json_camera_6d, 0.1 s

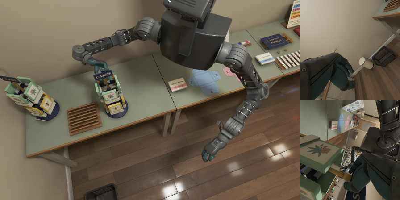R -280 -138 1100, 33 93 -16, 94 -30 15, 17, tips 16 24 124, 15 70 126, 6 43 72, -10 41 64. L 324 320 992, 1 83 56, 88 -28 39, 24, tips 15 -27 125, 24 -66 126, 6 -66 125, -10 -40 66. Base. Camera 1311, -1 -47 -88
{"right": {"position": [-0.280, -0.138, 1.100], "rotation": [-0.093, 0.199, 0.976, 0.941, -0.304, 0.151], "gripper": 0.017, "thumb": [0.016, 0.024, 0.124], "index": [0.015, 0.070, 0.126], "middle": [0.006, 0.043, 0.072], "ring": [-0.010, 0.041, 0.064]}, "left": {"position": [0.324, 0.320, 0.992], "rotation": [-0.478, -0.489, 0.729, 0.878, -0.278, 0.389], "gripper": 0.024, "thumb": [0.015, -0.027, 0.125], "index": [0.024, -0.066, 0.126], "middle": [0.006, -0.066, 0.125], "ring": [-0.010, -0.040, 0.066]}, "base": [0.000, 0.000, 0.000]}

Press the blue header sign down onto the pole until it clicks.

{"right": {"position": [-0.292, -0.169, 1.103], "rotation": [-0.084, 0.197, 0.977, 0.939, -0.312, 0.144], "gripper": 0.001, "thumb": [0.016, 0.035, 0.122], "index": [0.016, 0.061, 0.124], "middle": [0.006, 0.043, 0.070], "ring": [-0.010, 0.041, 0.062]}, "left": {"position": [0.324, 0.319, 0.993], "rotation": [-0.478, -0.490, 0.729, 0.878, -0.279, 0.389], "gripper": 0.024, "thumb": [0.015, -0.027, 0.125], "index": [0.024, -0.066, 0.126], "middle": [0.006, -0.067, 0.125], "ring": [-0.010, -0.040, 0.066]}, "base": [0.000, 0.000, 0.000]}
